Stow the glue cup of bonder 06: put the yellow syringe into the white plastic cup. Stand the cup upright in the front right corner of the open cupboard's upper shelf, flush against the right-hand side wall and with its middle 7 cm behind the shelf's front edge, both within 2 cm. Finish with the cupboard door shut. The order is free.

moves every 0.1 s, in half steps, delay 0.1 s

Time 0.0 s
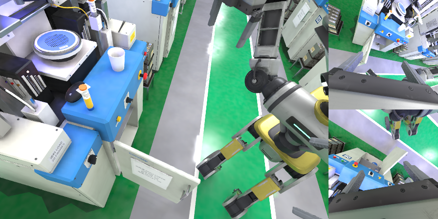C553 R552565368500600500553500415110e597544412 L569570272444562554533457584110e631593210

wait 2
R498500502500504500500
R495502503500508502500
R493504505497514504500
R491504507497520504500e498508510
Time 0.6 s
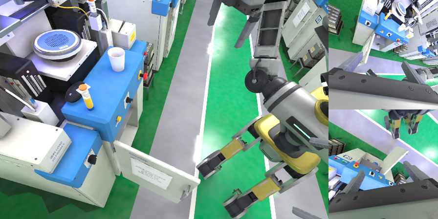C553 R551565368499600500550500413110e597544412 L569570272444562554533457584110e631593210

R487506508495524503500e494510511
R484508510495528503500e496510513
R482508511495534505500e498510514
R480510513493540507500e497512516
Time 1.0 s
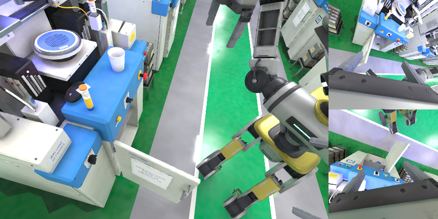C553 R548566370496600497531499405110e597546414 L569570272444562554533457584110e631593210

R477512514491544507500e499514518
R475512516491548507500e497516518
R471512515489552506500e495516517
R471514515487554506500e495518519
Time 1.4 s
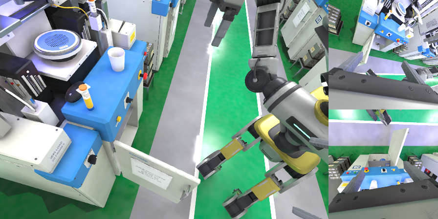C553 R543569373489599493497493400110e596549418 L569570272444562554533457584110e631593210

R469516515485558506500e494520521
R467516517483562505500e494522521
R465518516483564505500e494524521
R465520516481564505500e492526521
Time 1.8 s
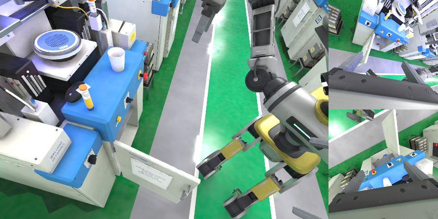C553 R536572377481597488454480413110e595554423 L569570272444562554533457584110e631593210

R463520516477566502500e492526521
R463518514475568502500e492526521
R462520512473568502500e490528521
R462520512471568501500e490530521
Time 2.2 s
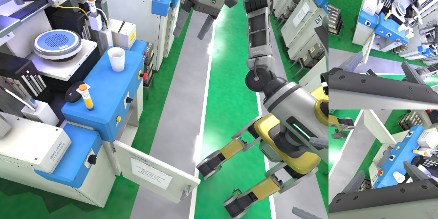C553 R528577380471594484420467451110e593559427 L569570272444562554533457584110e631593210

R462520510469568501500e489530518
R463520506467566501500e489530518
R463520504468564499500e487530516
R463518502466562498500e486530514
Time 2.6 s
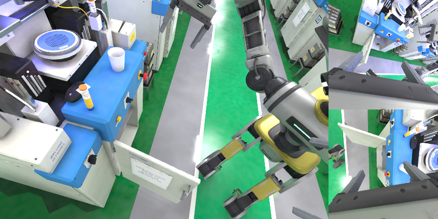C553 R519581382461590478408461504110e591566432 L569570272444562554533457584110e631593210

R464518500464562498500e488530514
R464516498462560498500e486530512
R466516494462556496500e486530512
R469514491462552496500e484528510
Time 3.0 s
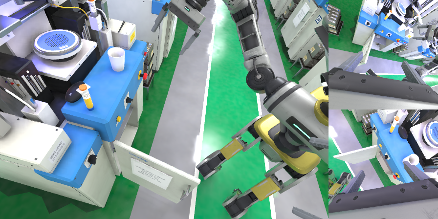C553 R511585382452584474421472554110e588572435 L569570272444562554533457584110e631593210

R469512491462550496500e485526508
R471512489462546496500e487524506
R474512488463544494500e487526506
R476508486463540494500e485522504
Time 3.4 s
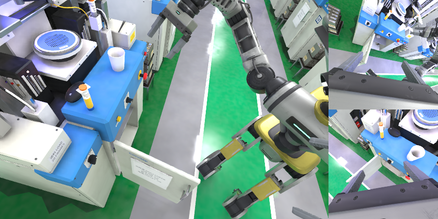C553 R505588379445578470446494584110e585578436 L569570272444562554533457584110e631593210

R476506484464536494500e485522504
R480504485466532494500e485524504
R482506485468530495500e488520502
R484504485470528495500e490514500
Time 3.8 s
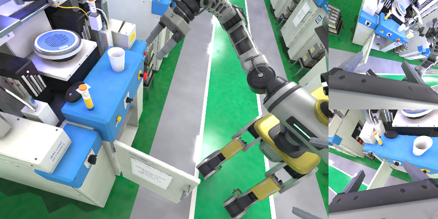C553 R499589376439571465473523594110e581584437 L569570272444562554533457584110e631593210

R487504484472522495500e490514500
R488502486476518496500e490514500
R490500488478516496500e490510498
R492502488482514497500e492508499
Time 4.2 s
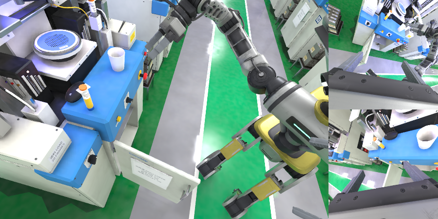C553 R497590373436567462487540591110e579586437 L569570272444562554533457584110e631592210

R493500491486512498500e494508499
R495500493488508496500
R497500495492506497500
R498500498
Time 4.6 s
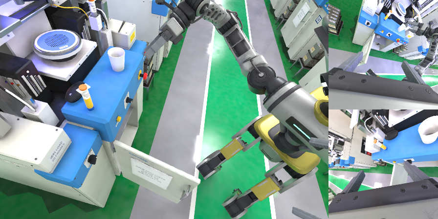C553 R496590371435564460496549587110e578588437 L569570272444562554533457584110e631593210

hold
hold
R488504496504494503460
R475506490507488505460
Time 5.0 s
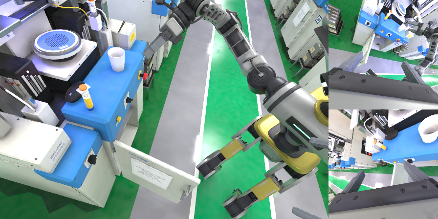C553 R495590371434564460496549587110e578588437 L569570272444562554533457584110e631593210

R460512483511482508460
R452514482515478509487
R454514484515478509500
R460514487513480508500
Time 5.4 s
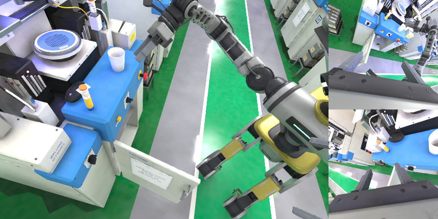C553 R485593367437565456478539589064e566594433 L569570272444562554533457584110e631593210

R462508486513482508500
R456510483515480509500
R449514479516476511500
R445516479516474511500
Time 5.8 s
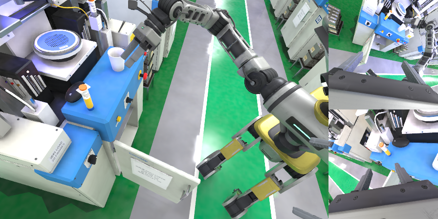C553 R477595364440566454464529589064e565585430 L569570272444562554533457584110e631593210

R444516481516474511500
R446516481516474511500
R446516481518472511500
R446514481518474511500
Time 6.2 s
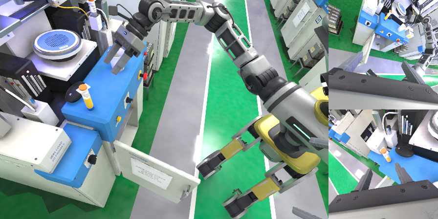C553 R465599359444567451445514582064e559577421 L569570272444562554533457584110e631593210

R448514481516476511500
R460512485513480508500
R473508489507486505500
R487504496504494503500
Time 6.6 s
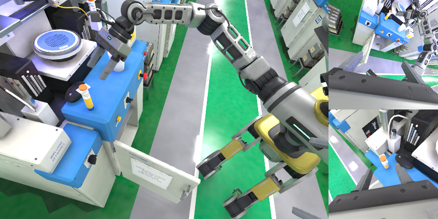C553 R455602355449570450431501572064e549575409 L569570272444562554533457584110e631593210

hold
hold
hold
R491510492500494500494
R483524483500486500500
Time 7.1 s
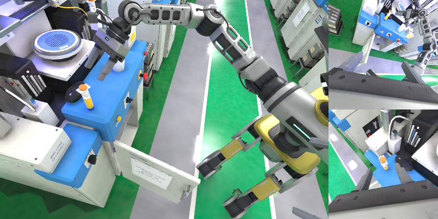C553 R454602355449570450430500572064e549575408 L569570272444562554533457584110e631593210

R474538475500480500500
R468542470500478502500
R472540471500484500500
R478534474500492500500
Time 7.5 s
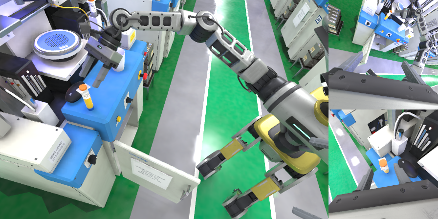C553 R449609350456570443421500562058e542579401 L569570272444562554533457584110e631593210

R482526477
R485522481
R492514488
hold
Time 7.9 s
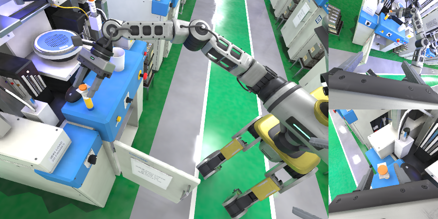C553 R445616345458570442419500559058e538583393 L569570272444562554533457584110e631593210

hold
R500500502500500500460
R500500502500500500460
R500500500500500500469
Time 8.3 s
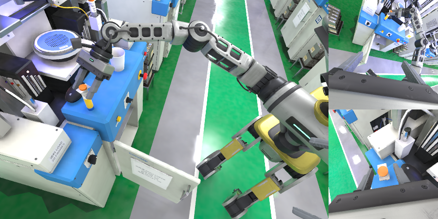C553 R445616345458570442419500559040e538583393 L569570272444562554533457584110e631593210

hold
hold
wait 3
R498482502500506500500
R498462502500516500500
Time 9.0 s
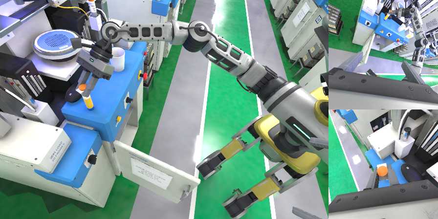C553 R444616345458570442419500559023e538582393 L569570272444562554533457584110e631593210

R497440504500524500500
R498428510500530500500
R500432522500534500500
R506446537500534500500
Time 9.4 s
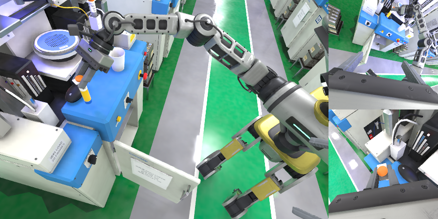C553 R444603346447570451432500574023e542573394 L569570272444562554533457584110e631593210

R509462554500534500500
R513474569500534500500
R517482578500534500500e537478545
R519486580500534500500e538482543
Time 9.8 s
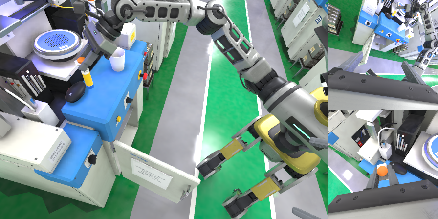C553 R446595357437569464451500587023e548567399 L569570272444562554533457584110e631593210

R519486582500536500500e537482536
R519486582500536498500
R521488583500534498500
R521488583500534500500
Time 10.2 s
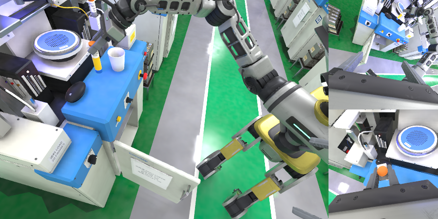C553 R450592375430569482475500597023e556563408 L569570272444562554533457584110e631593210

R520490584500534500500
R520492584502534498500
R520498584502534498500
R521500579500532500500
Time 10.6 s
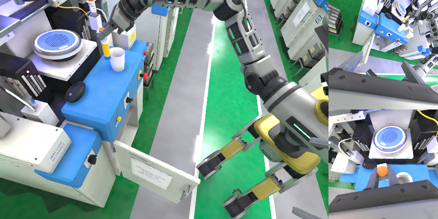C553 R454590394428569500501500600023e563560412 L569570272444562554533457584110e631593210

R518500564500526500500
R513500545500518500500
R507500521500510500500
hold
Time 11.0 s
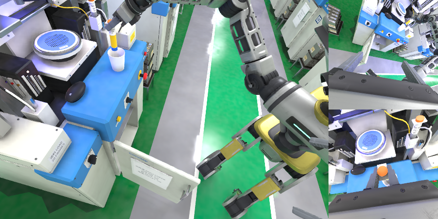C553 R458590408429569515521501598023e568558414 L569570272444562554533457584110e631593210

R500500500
hold
R500504500
R500520500
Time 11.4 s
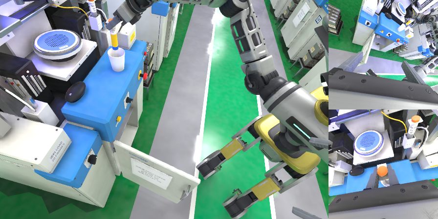C553 R459590409430569515522500598023e568558414 L569570272444562554533457584110e631593210

R500542500
R502564500
R504580501
R502578500
